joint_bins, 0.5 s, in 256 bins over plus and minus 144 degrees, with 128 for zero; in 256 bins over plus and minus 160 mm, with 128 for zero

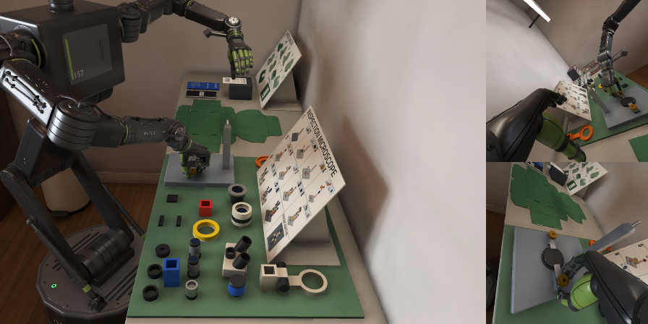R joints 78 15 -110 94 73 -31 5, 400 87 55, 0 -1 -100, 16 99 -1, 32, tips 15 24 124, 23 74 126, 6 69 125, -10 41 64, -22 40 58. L joints 74 108 -87 101 163 -55 -90, 359 431 274, 32 -38 -87, -55 67 -50, 96, tips 15 12 123, 21 -106 124, 4 -106 125, -13 -107 122, -28 -104 102. Torso joints 438. Base. Camera 998 -788 778, -37 76 -54, 88 47 6

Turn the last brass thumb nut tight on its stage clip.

118 125 144 114 151 106 75 6 129 143 125 127 120 126 128 121 125 128 128 128 128 128 127 128 128 128 128 128 128 128 255 128 128 128 128 128 128 128 128 128 128 128 128 128 128 128 128 128 128 128
